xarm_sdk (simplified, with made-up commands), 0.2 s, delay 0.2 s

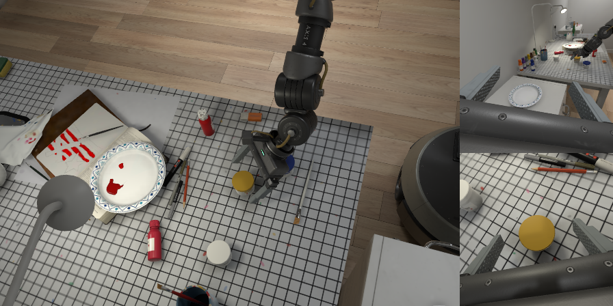R 448 -725 51, 43 -53 -73, -78 -63 0, 110. L 472 41 328, 41 -90 -10, -87 -36 -33, 110. Camera 798 -505 919, -41 -28 -87, -32 93 -15
right.set_servo_cartesian([448.4, -725.1, 51.5, -179.7, -43.1, -51.0])
right.set_gripper_position(850)
left.set_servo_cartesian([471.7, 41.2, 328.3, -107.1, -70.0, -139.2])
left.set_gripper_position(850)

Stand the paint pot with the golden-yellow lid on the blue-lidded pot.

right.set_servo_cartesian([456.8, -736.4, 36.0, -180.3, -43.3, -50.7])
right.set_gripper_position(501)
left.set_servo_cartesian([471.4, 41.7, 328.5, -107.0, -70.0, -139.4])
